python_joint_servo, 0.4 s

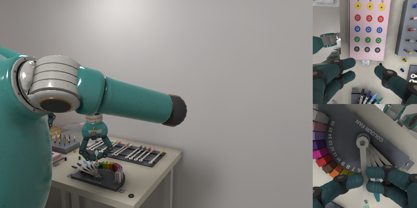R joints 60 55 -61 129 72 -95 -37, 317 -157 59, -2 -2 -100, -49 87 -1, 2, tips 0 -10 130, 12 9 131, -12 9 131. L joints 101 51 -88 125 -87 75 84, 331 79 143, 0 1 -100, 99 -16 0, 29, tips 0 24 146, 12 -22 147, -12 -22 147. Torso joints 483. Base. Camera -436 -586 474, 94 25 -23, 26 -96 1
right.servo_j([1.046, 0.954, -1.068, 2.245, 1.251, -1.651, -0.639])
right.gripper.move(0.002)
right.move_thumb(0.000, -0.010, 0.130)
right.move_index(0.012, 0.009, 0.131)
right.move_middle(-0.012, 0.009, 0.131)
left.servo_j([1.756, 0.882, -1.534, 2.174, -1.522, 1.312, 1.473])
left.gripper.move(0.029)
left.move_thumb(0.000, 0.024, 0.146)
left.move_index(0.012, -0.022, 0.147)
left.move_middle(-0.012, -0.022, 0.147)
torso.move(0.483)
base.move(0.000, 0.000, 0.000)

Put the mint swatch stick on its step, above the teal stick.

right.servo_j([1.003, 0.935, -1.110, 2.212, 1.176, -1.611, -0.668])
right.gripper.move(0.000)
right.move_thumb(0.000, -0.006, 0.127)
right.move_index(0.012, 0.006, 0.129)
right.move_middle(-0.012, 0.006, 0.129)
left.move_thumb(0.000, 0.024, 0.145)
